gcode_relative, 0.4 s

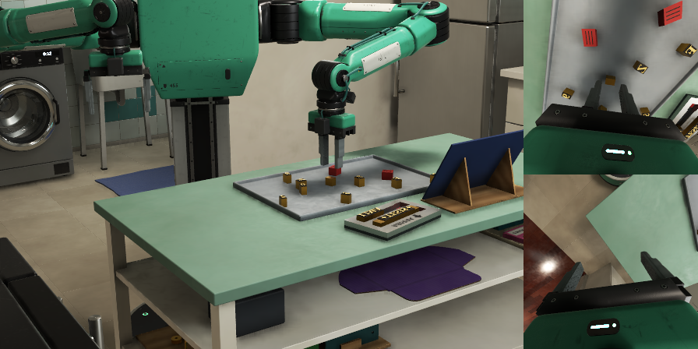R 574 -199 1099, 0 0 -100, 0 100 0, 110. L 487 291 924, 0 1 -100, 79 62 1, 34. Base. Camera 2295 -88 1450, -95 11 -29, 12 99 -2

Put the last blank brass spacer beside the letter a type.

T2 G91 G1 X-0.1 Y-0.1 Z-26.4
